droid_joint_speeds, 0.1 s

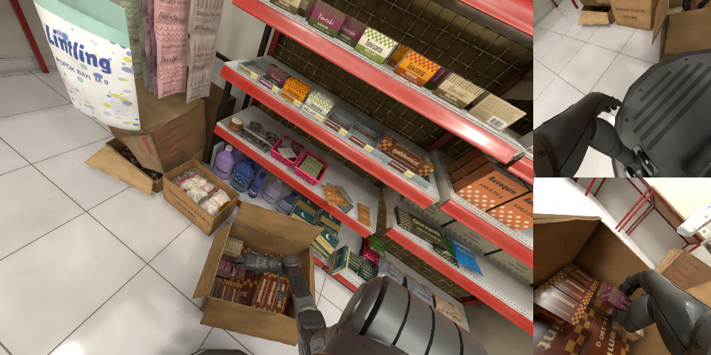R joints 11 9 42 63 82 -67 -120, 335 -393 211, 28 11 -95, 76 57 29, 23, tips 16 29 123, 24 67 125, 6 68 125, -10 42 56, -22 42 51. L joints -26 14 -14 121 9 -47 2, 170 131 304, -35 -13 -93, -91 29 31, 96, tips 15 12 123, 21 -106 124, 4 -106 125, -13 -107 122, -28 -104 102. Torso joints 27. Base. Head -48 29. Camera 286 -68 1049, 30 -65 -69, -66 -67 34

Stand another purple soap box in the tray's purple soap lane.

[0.00, 0.00, 0.00, 0.00, 0.00, 0.00, 0.00, 0.91, 0.000, 0.000, 0.000, 0.000, 0.000, 0.000, 0.000, 0.000, 0.000, 0.000, 0.000, 0.000, 0.000, 0.000, 0.000, 0.00, 0.00, 0.00, 0.00, 0.00, 0.00, 0.00, 0.00, 0.000, 0.000, 0.000, 0.000, 0.000, 0.000, 0.000, 0.000, 0.000, 0.000, 0.000, 0.000, 0.000, 0.000, 0.000, 0.000, 0.000, 0.000, 0.00, 0.00, 0.00]
